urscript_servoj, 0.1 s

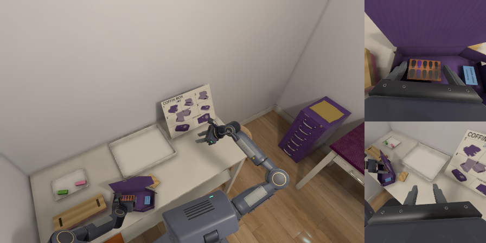R joints 91 44 111 93 142 -67 -32, 471 -341 325, 54 48 -69, 67 -74 0, 40. L joints 38 45 33 130 13 -27 111, 468 153 29, 63 -33 -71, -47 -88 0, 96. Torso joints 451. Base. Camera -94 131 1319, 55 -34 -76, -50 -87 3
servoj([1.5856, 0.7686, 1.9295, 1.6197, 2.4769, -1.1639, -0.5649]) # right
rq_move(162) # right
servoj([0.6568, 0.7770, 0.5741, 2.2756, 0.2315, -0.4777, 1.9359]) # left
rq_move(33) # left
set_torso([0.451])
set_base([0.000, 0.000, 0.0000])

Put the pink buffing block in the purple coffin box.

servoj([1.5870, 0.7690, 1.9305, 1.6204, 2.4771, -1.1639, -0.5652]) # right
servoj([0.6367, 0.6862, 0.5865, 2.2880, 0.2905, -0.4214, 1.9453]) # left
